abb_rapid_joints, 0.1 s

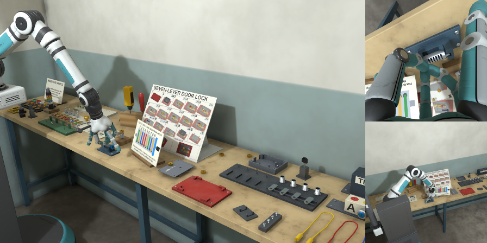R joints 75 48 100 30 29 -103, 263 -529 56, 26 -4 -97, 97 4 26, 0, tips 0 -5 132, 97 -31 142, 5 5 132, -6 5 132, -95 -31 143. Torso joints 748. Base. Camera -876 -1740 750, 77 53 -35, 55 -83 -5
MoveAbsJ [75.1,48.1,99.9,29.6,29.0,-102.6], vmax, fine, tool0;
g_MoveTo 0.0;
Set_thumb [0.0,-5.5,131.8];
Set_index [96.9,-31.4,142.1];
Set_middle [4.6,5.4,132.4];
Set_ring [-6.1,5.5,132.3];
Set_little [-94.5,-30.6,143.5];
Set_torso [748.3];
Set_base [0.0,0.0,0.0];

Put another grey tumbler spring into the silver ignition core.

MoveAbsJ [74.7,49.1,99.5,29.7,28.0,-102.7], vmax, fine, tool0;
Set_thumb [0.0,6.6,119.6];
Set_index [100.0,-32.5,140.2];
Set_middle [-4.2,-4.6,120.2];
Set_ring [-3.0,-5.4,126.2];
Set_little [-99.7,-32.2,139.7];
